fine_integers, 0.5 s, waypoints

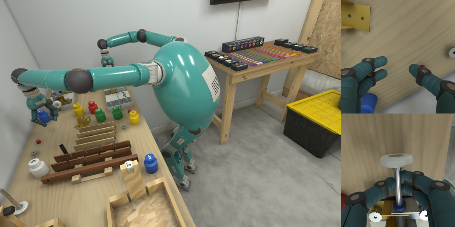R 603 -60 922, 2 -1 -100, -71 -70 -1, 5, tips 0 -12 145, 12 11 146, -12 11 146. L 479 562 953, 1 0 -100, -10 99 0, 34, tips 0 26 145, 12 -25 146, -12 -25 147. Base. Camera -387 948 1443, 36 -73 -57, -92 -40 -7
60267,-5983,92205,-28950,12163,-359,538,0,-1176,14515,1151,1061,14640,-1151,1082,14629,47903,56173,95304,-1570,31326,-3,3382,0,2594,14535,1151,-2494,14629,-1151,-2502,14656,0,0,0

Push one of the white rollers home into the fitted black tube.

59300,-5025,92228,-28946,12169,-359,0,0,478,13733,1152,-156,14114,-1151,-151,14123,47903,56112,95311,-1571,31326,-4,3348,0,2630,14524,1151,-2430,14648,-1151,-2521,14642,0,0,-3
